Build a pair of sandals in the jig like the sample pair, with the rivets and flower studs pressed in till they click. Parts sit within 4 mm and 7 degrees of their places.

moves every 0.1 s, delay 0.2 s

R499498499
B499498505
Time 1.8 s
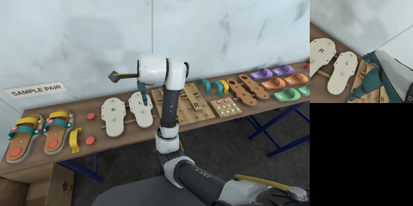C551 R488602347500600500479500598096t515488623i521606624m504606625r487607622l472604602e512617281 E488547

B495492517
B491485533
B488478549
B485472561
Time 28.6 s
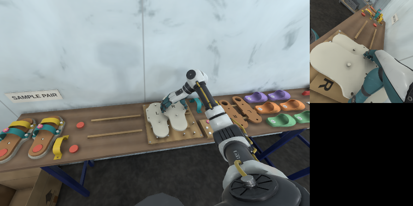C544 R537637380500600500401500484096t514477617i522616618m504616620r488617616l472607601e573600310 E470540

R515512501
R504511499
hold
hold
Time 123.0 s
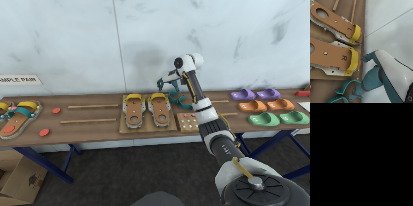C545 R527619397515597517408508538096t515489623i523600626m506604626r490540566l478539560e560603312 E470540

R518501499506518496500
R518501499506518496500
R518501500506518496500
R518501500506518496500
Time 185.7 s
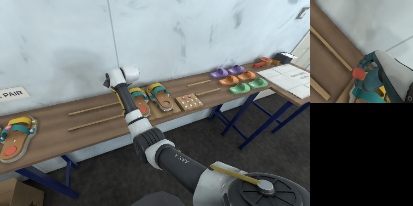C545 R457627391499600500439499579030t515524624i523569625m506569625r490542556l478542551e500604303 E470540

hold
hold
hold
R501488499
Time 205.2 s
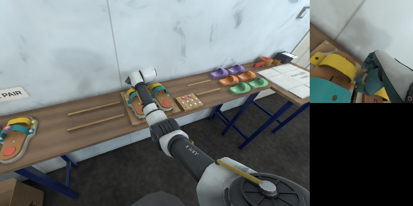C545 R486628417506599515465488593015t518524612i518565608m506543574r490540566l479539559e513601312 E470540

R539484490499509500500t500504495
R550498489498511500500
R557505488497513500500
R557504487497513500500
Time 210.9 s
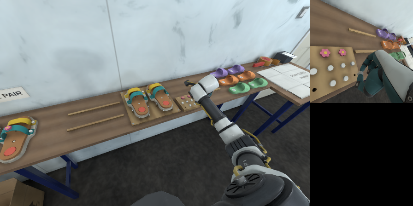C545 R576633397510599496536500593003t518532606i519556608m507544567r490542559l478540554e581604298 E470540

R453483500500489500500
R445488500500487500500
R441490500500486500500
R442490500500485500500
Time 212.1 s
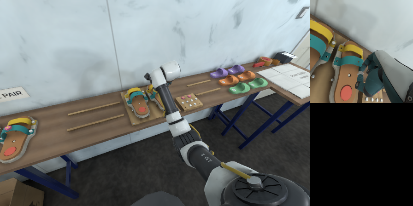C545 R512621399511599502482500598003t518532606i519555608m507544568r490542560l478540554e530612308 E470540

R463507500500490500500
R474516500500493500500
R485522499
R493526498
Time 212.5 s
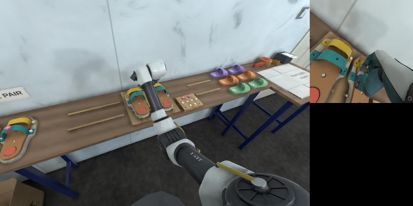C545 R496624400510599504467500594003t518532606i519555608m507544568r490542560l478540554e520610307 E470540

R497525498501500500500
R499517499
R499507499
hold
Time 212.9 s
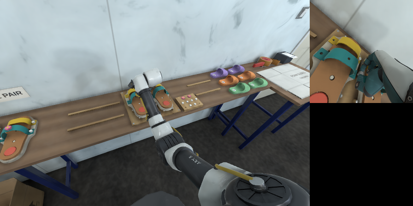C545 R494634400510599504467499594003t518532606i519555608m507544568r490542560l478540554e519613304 E470540

Ri501497498
hold
hold
R499500499
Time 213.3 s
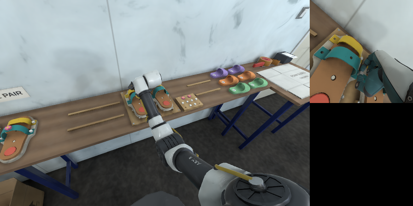C545 R494634400510599504467499594003t518532606i519555608m507544568r490542560l478540554e519614304 E470540

R497501500
R496501500
R497500500
R499500499
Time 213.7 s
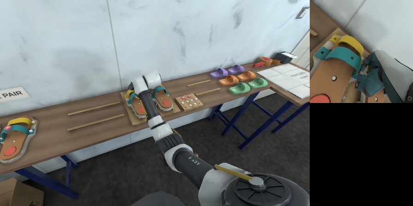C545 R493636400510599504467499594003t518532606i519555608m507544568r490542560l478540554e519613304 E470540

R500500499
R500501498
R500502498
R500503498
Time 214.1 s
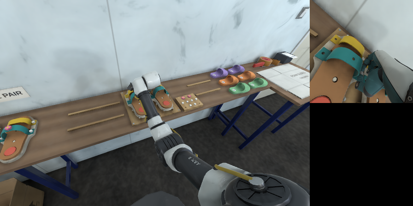C545 R493637400510599504467499594003t518532606i519555608m507544568r490542560l478540554e519614303 E470540

R499502498
hold
hold
hold
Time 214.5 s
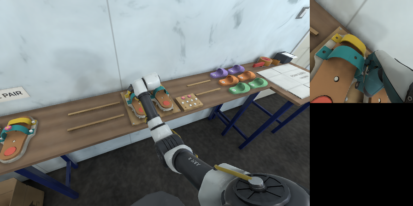C545 R493638400510599504467499594003t518532606i519555608m507544568r490542560l478540554e519614303 E470540

Ri500498499
Rt499500500i500499500
Rt500498500i500502500
Rt500495500i500504500
Rt500495501i500505500
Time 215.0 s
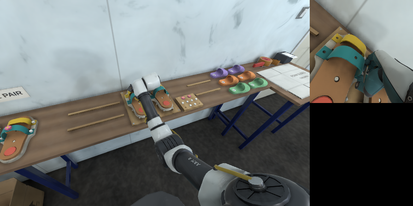C545 R493638400510599504467499594003t517531606i519555608m507544568r490542560l478540554e519614303 E470540

Rt500497500i499507500m500500501r500500501l500500501
Rt500502500m500499504r500500502l500499502
Ri499504500m500499505r500500503l501498503
R500496499l501499503
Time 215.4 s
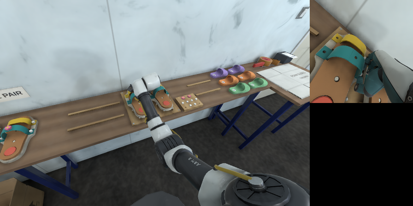C545 R493638400510599504467499594011t517526607i519562608m507544568r490542560l478540555e519614303 E470540

R500493500502500501500m500500503r500500502
R499492503504500502500r500500502l500500502
R498493506507500503500
R498495507507500503500l500500501
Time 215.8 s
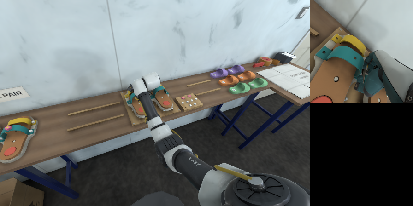C545 R493637400509599506467497594010t517529606i518565608m507543573r490542563l479539558e519614303 E470540

R499498505505500502500r500499501
R499501502503500501500
R499504500
R499505499r500499501
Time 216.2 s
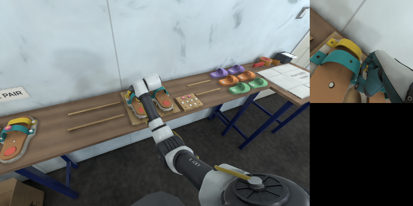C545 R492636404506599514467489594009t517529606i518565608m507543574r490541565l479539559e520615302 E470540

R500506499
R500508499
R500511499
R500513500
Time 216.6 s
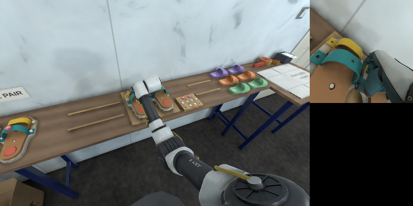C545 R492637405506599515467488594008t517530605i518565608m507543574r490540566l479539559e520616302 E470540

R500515500t501498503
R500516500t501497504
R500517500
R500518500t501496505
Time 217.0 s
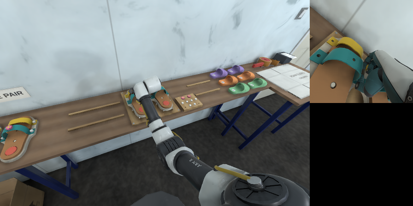C545 R492638405505599515467487594007t517531603i518565608m507543574r490540566l479539559e520616303 E470540

Rt501496506
Rt501495507
hold
Rt501494508
R499516500
R499506499t501493509
R499494498t500493509
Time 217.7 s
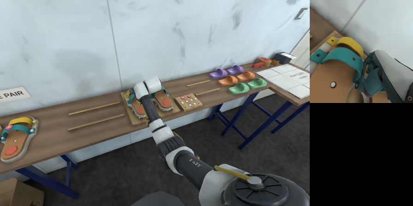C545 R492638406505599515467487594008t517531603i518565608m507543574r490540566l479539559e520616304 E470540

R499476498t500492508
R500459497t500490505i500502500
R506451497t500498499
R516460496500502499500t500502495
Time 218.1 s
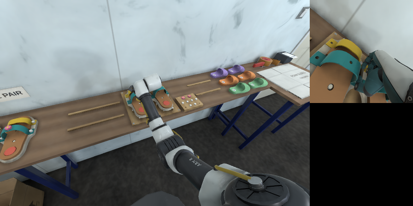C545 R492629404506599514467489594015t518523612i518565608m507543574r490540566l479539559e519613303 E470540

R530478496499506499500t499505494i499501500
R542493496498510499500
R550502496497511499500t500502498
R553503496497511499500
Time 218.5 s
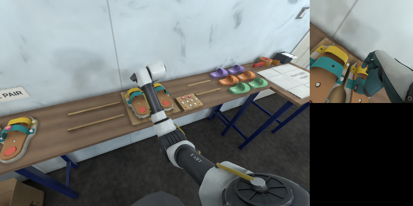C545 R504620403508599512474490596014t517526607i517567608m507543574r490540566l479539559e526613307 E470540

R554505495497511499500
R554505495497510499500
R554505495497510498500
R553504496498511498500
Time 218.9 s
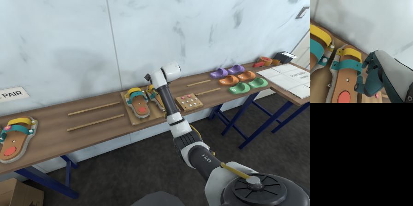C545 R526622401510599507489494599013t517527606i517567608m507543574r490540566l479539559e543614306 E470540

R552505496498511499500
R551506496497511499500
R543511496497510499500
R534516496498508499500
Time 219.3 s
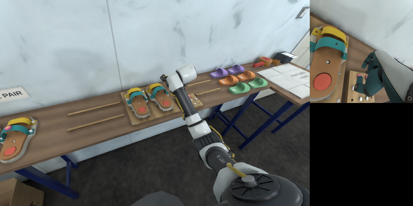C545 R547625400512599501505498600013t517527606i517567608m507543574r490540566l479539559e561611305 E470540

R522522497499505499500
R513524498
R506523498
R502519498
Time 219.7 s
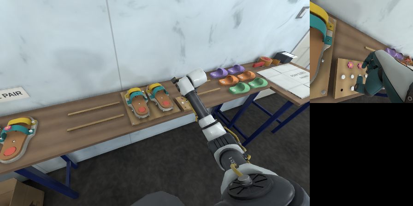C545 R558633399513599498513500599013t517527606i517567608m507543574r490540566l479539559e568611301 E470540

R500510499
R500503499
hold
hold
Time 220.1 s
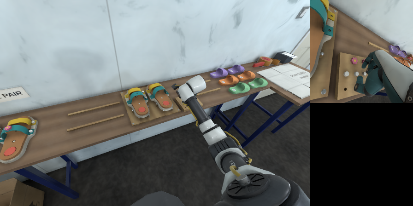C545 R559640399513599498513500599013t517527606i517567608m507543574r490540566l479539559e568612299 E470540

hold
R499503499
R499509499
R499512499
R499510499
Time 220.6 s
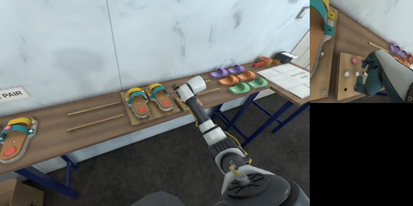C545 R559642399514599498513500599013t517527606i517567608m507543574r490540566l479539559e568613299 E470540

hold
R500500499
hold
Rt500504500i500495500
